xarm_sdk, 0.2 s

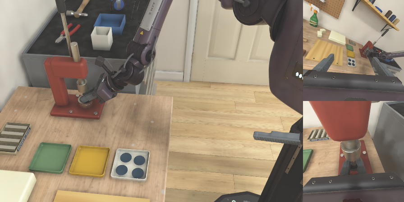R 401 -613 59, 56 -60 -57, -73 -68 0, 16. L 388 32 330, 43 -86 -27, -74 -51 44, 110. Camera 714 154 766, -46 -58 -68, -78 63 0
right.set_servo_cartesian([401.1, -612.6, 58.7, -179.7, -54.9, -47.1])
right.set_gripper_position(127)
left.set_servo_cartesian([388.1, 31.7, 329.7, 121.4, -59.0, -0.9])
left.set_gripper_position(850)

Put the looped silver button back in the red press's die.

right.set_servo_cartesian([401.4, -612.9, 58.5, -179.7, -54.9, -47.1])
right.set_gripper_position(150)
left.set_servo_cartesian([388.0, 31.8, 329.8, 121.2, -59.1, -0.8])
